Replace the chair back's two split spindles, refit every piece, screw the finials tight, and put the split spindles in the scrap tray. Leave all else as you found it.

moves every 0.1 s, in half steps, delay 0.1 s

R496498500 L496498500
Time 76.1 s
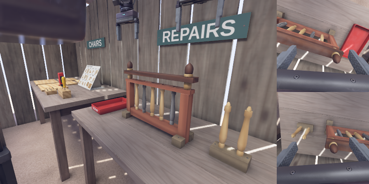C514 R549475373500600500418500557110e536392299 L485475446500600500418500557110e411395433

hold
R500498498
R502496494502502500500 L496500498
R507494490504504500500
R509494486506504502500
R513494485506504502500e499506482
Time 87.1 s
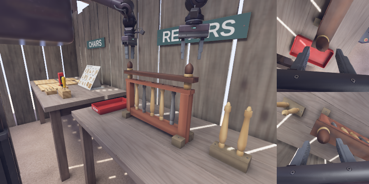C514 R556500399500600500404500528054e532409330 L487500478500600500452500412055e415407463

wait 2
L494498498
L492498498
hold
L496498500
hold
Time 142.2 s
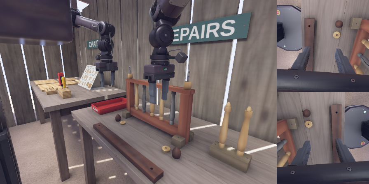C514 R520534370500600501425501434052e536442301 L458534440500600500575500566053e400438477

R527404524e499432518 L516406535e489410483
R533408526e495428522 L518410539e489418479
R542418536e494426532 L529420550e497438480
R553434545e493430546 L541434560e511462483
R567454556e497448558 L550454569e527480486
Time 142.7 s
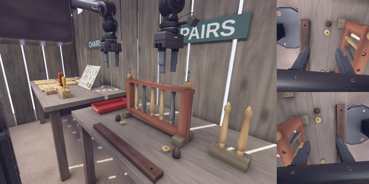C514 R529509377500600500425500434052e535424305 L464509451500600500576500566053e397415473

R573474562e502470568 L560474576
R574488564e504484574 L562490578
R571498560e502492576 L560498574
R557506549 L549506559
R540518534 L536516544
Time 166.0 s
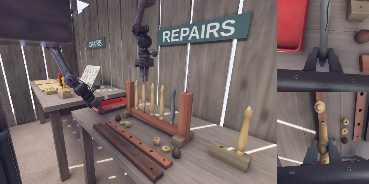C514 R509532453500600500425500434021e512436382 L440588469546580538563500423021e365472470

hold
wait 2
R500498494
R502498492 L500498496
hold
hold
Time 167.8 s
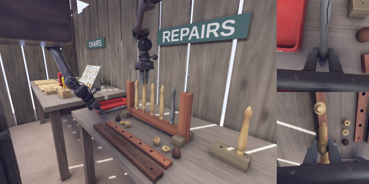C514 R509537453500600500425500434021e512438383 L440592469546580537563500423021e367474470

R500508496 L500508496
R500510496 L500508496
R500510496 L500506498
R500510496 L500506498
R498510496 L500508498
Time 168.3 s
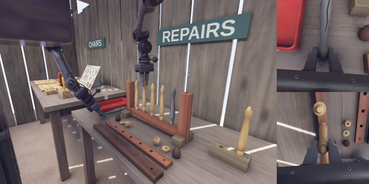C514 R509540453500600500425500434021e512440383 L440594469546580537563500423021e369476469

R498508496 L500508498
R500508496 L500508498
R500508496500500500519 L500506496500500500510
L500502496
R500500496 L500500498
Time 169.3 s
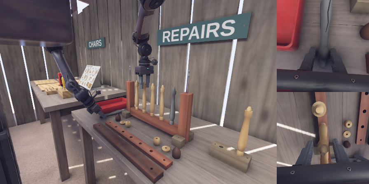C514 R509543453500600500425500434040e511443384 L441597469546581537563500423031e370478468

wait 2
R500484496 L500488498
R500468496 L500474498
R500448496 L500454498
R500434494 L500436496500500500509
R499442484 L504422492500502504500
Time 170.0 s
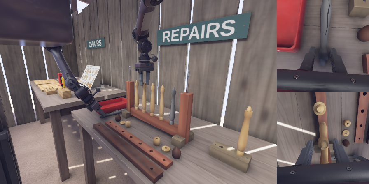C514 R509536453500600500425500434040e512439383 L441592469546581537563500423031e367475469

R496460470e517470481 L511416487496506508500
R497480450 L515426481485506515500
R496492434 L517436475477506521500e503454514
R495500420 L520436471469494524500e535456524
R495500410 L520432471464478526500e559464525
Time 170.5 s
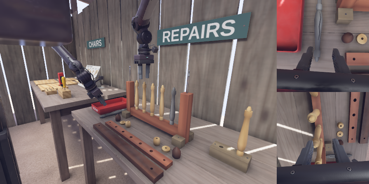C514 R508527443501600500425501434040e520431374 L444572465539588527560498420040e360461472

R498500402 L522428469464466528500e575472524
R506500396 L526426461466460532500
R520502395 L535430456472452532500e613482517
R536504400 L547436453481444525500e616486507
R549506407 L561448449485436513500e594496499
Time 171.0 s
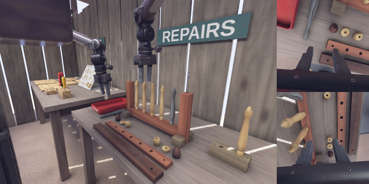C514 R510527417501600501425501434040e533429352 L451553456511599505583494444040e380454478

R559506411 L569460446490426497500e570506494
R563504415 L573468444495420488500e569498490
R563506417 L573476444495418486500e569496488
R563506417 L575480446491418485500e565506484
R565506418 L575482444489418485500e563516480
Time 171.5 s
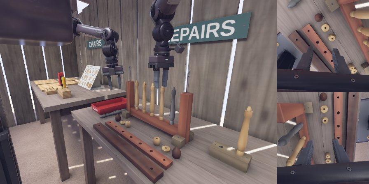C514 R527529393500600500425500434040e539429326 L470542442511599502599489511040e401453477

R567504420 L575482444487418485500e564516476
R574504426 L575480446485418485500e566498474
R582504437 L575480448483420485500e564502470
R589504451 L575480448483420485500e560512467
R592502463 L573482448481420485500
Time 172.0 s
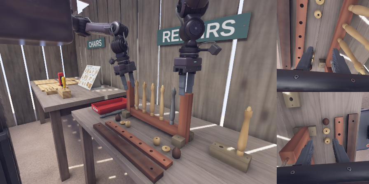C514 R547531372500600501425500434040e537432305 L492537427523597502561484578040e418455470

R598500476 L573480448477420485500
R599500482 L577482450477430479500
R601500486 L583486457482446469500
R599500488 L586492467488466457500e511526483
R597500488 L583498479497486446500e488526501
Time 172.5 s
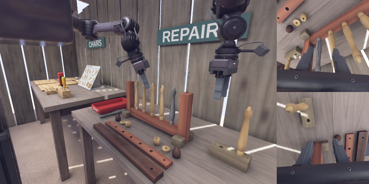C514 R575532365500600500425500434040e537433308 L514533414539592504496497600040e431461460

R587498489e510524563 L575502492503498440500e471530510
R567502492e509530557 L558504501505500444500e475516513
R542510494 L542502506507500454500e490502507
R522516497 L526498505506502468500
R506516496 L512498503503502482500
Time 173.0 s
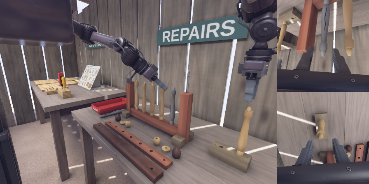C514 R597534363500600500425500434040e540437321 L533534411577564509489500599040e428466461

R498508498
hold
hold
hold
hold
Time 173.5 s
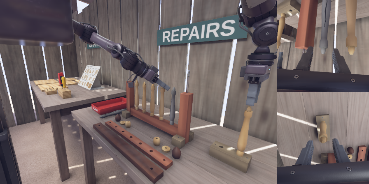C514 R598536362500600500425500434040e540439322 L535533411581558509489500599040e428466461

hold
R494496500 L496500502
R492496502 L494500504
L494498502
hold
hold
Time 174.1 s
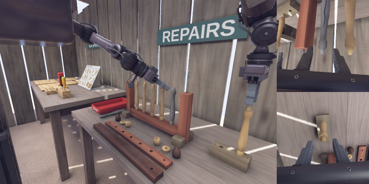C514 R597536363500600500425500434040e540439322 L535534412581558509489500599040e427466461

R496506500 L504504500
R496516500 L514510503
R496532500 L526518503
R496542500 L534522504
R496538500 L530522504
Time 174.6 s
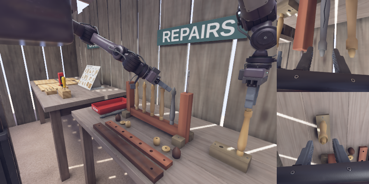C514 R597540363500600500425500434040e540441323 L539536412581558509489500599040e429467459

R496528500500500500500 L522514503
R496518500 L514508501
R494512498500500500460 L508506500500500498460
R494506500 L502502500
R496502500 L498502500
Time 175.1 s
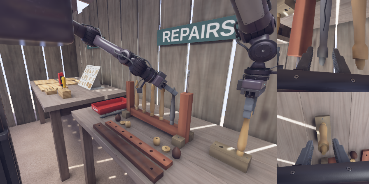C514 R597549363500600500425500434040e540446326 L545541413582557509489500599040e433470455

hold
hold
hold
hold
hold
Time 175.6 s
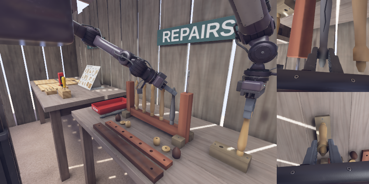C514 R598549363500600500425500434021e540446326 L545541413582557509490500599021e433470455

hold
R496488498 L496486500e504490500
R496476498 L496470500
R494458500 L496446500
R494444500 L496428500
R492434500 L492426500e497474514
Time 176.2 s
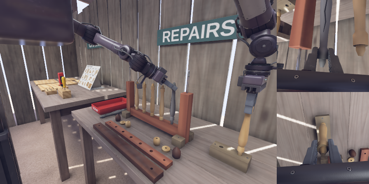C514 R598543363500600500425500434021e540443325 L545533413582557509490500599021e432467456

R488434499 L484442499500500502500
R478448503 L466466498499498512500
R466464506 L442490499497498526500
R447478509 L418506501496498534500e485508509
R431488512 L399514508496498536500e481506511
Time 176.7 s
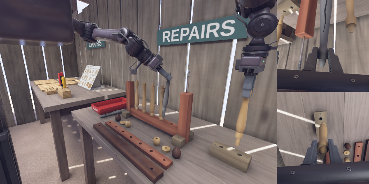C514 R592530364500600500425500434021e539436318 L536523413573567508489500599021e429464461

R419494515 L397518520496498528500e467506520
R415496517 L400520536499498518500e448504533
R413496517e495496480 L407524549e428502540
R411496519 L413526555500500504500e413500541
R411496519 L415526557e404498539
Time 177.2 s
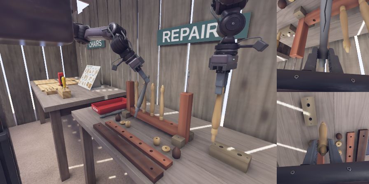C514 R571529368500600500425500434021e537435307 L510528421560579508488499599021e416465468

R413496519 L417524557502502500500e400492532
R416496525500504500500 L417524557512518501500
R420498533500512500500 L417522557526536503500
R423498542500532502500 L418522559542556506500
R429498548500548502500 L418524559556574507500
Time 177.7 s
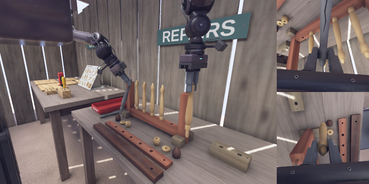C514 R548528376500600500420500440021e537435306 L487535437560580508507485599021e388461476

R437498550500554500500 L421524558560580507500e412462499
R445498553500556500500 L421526554560578507500e418468491
R457498552500556500500e507494560 L423534550560576509500e431480486
R467500546500552500500e503484560 L425548546562570510500e441492485
R481498545502542500500e499486554 L432564540561556514500e471506488
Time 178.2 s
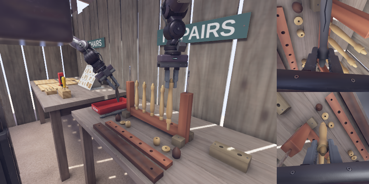C514 R533528390500600499401500487021e539435320 L466543452559580509567445549021e363453475

R493498546502532500500e499498550 L438576532559542517500
R513500551500518500500e497502556 L449584523559536521500e516536499
R531502558e494502562 L457590516557534527500e526556497
R541502556e493502558 L461592510552532531500e542564496
R543502551502500500500e491502554 L467592508550536535500e554562495
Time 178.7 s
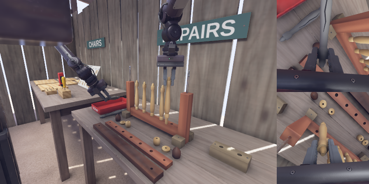C514 R537529406500600499400500507021e538433337 L450569460548581534588455483021e364464473

R536506538 L478586503548552537500e551558491
R527508526 L486578497546570539500e539550488
R513512511 L492558498538566534500e527536490
R504514502 L498536498527548524500e518522493
R500510498 L500516498513526513500e508512496
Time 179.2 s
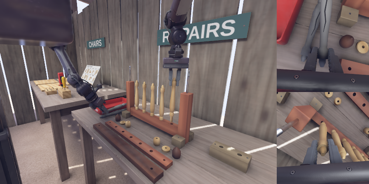C514 R543532413500600500400500507021e537435344 L447587461543581541574495433021e373474471

R500502498 L500504498506510504500
L498498498
hold
hold
hold
hold
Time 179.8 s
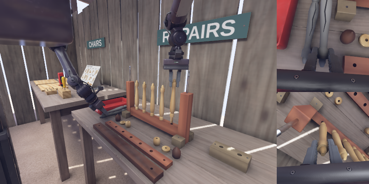C514 R544533413500600500400500507021e537435344 L447588461543581541568500427021e374476470

R500500496 L500498498
hold
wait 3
R500500496 L498502498
R500504496 L498504498
R500508496 L500506498
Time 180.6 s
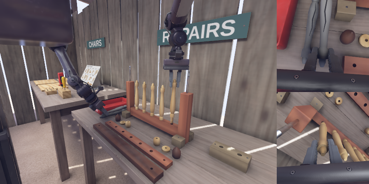C514 R544533413500600500400500507021e537436344 L447589461543580541568500427021e374476470

R498510498 L500508498
R498510498 L500508496
R498510498 L498508496
R498508498 L498508498
R498508498 L498508500
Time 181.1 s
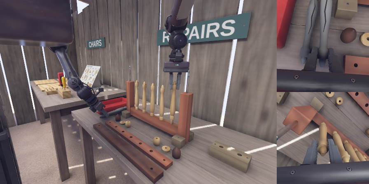C514 R544536413500600500400500507021e537437345 L447591461543581541568500427021e376478470

R498510498 L500508500
R500510498 L500508498
R500510498 L498508498
R498510498 L498508498
R498510498 L498508498
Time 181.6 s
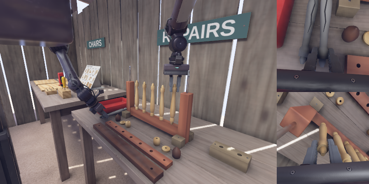C514 R544539413500600500400500507021e537439345 L447594461543580541568500427021e377479469

R498508498 L498508498
R498508498 L500508498
R498510498500500500519 L500508498500500500510
R498508498 L500506500
L498504500
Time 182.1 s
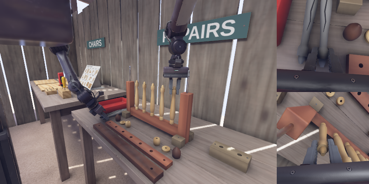C514 R544542413500600500400500507021e537441346 L447597461543581541568500427021e378481468

R498500498
hold
hold
hold
hold
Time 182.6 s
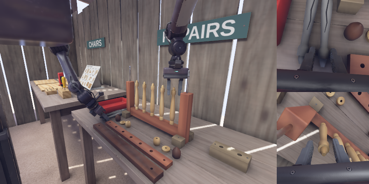C514 R544543413500600500400500507040e537441346 L447597461543581541568500427031e378481468

hold
hold
R498490498 L500486498
R500478498 L500468498
R500458498 L500442496
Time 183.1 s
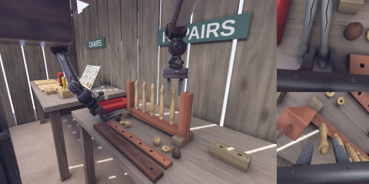C514 R544542413500600500400500507040e537441346 L447596461543581540568500427031e378481468

R498446496 L502424494498500502500
R496452496e498474500 L503438490489500511500
R496468494 L501460488479500523500
R496474496 L501468486474500527500
R492478492 L499470484472500530500e525484511
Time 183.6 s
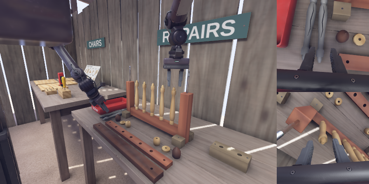C514 R544531412500600500400500507040e537435343 L448581459536587533568500427031e370472471

R483482481 L499468480468500534500e555486513
R472488466 L501468476468500538500
R459494452 L503474474470500536500
R447502443 L506480472474494529529
R444512437 L505488476485476517500
